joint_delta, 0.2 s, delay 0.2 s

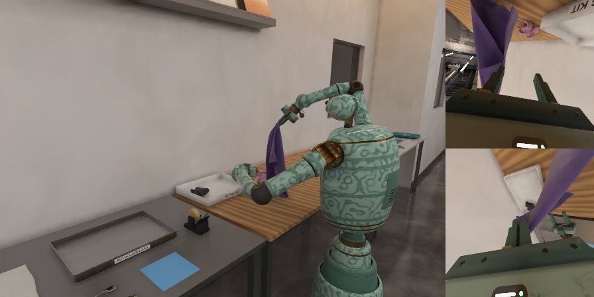R joints 170 20 -145 107 137 -35 -19, 536 -103 463, 64 28 -72, -77 20 -61, 3. L joints 50 49 -49 96 136 -43 -55, 557 133 213, 36 -91 -21, 93 37 0, 61. Torso joints 324. Base. Camera -448 1374 706, 69 -69 -22, -71 -71 -1

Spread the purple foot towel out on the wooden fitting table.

R500500500500499501500497 L492472446511396574528491 B500500500
